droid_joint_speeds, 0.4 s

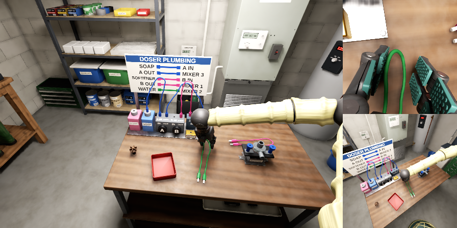R joints 95 53 65 115 66 83 105, 692 -312 47, 17 -33 -93, -64 -76 15, 45. Torso joints 730. Camera 135 -16 730, 76 -13 -63, -17 -98 0

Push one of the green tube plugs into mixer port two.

[0.07, 0.05, 0.04, 0.21, 0.14, 0.04, 0.01, 0.55, 0.000]
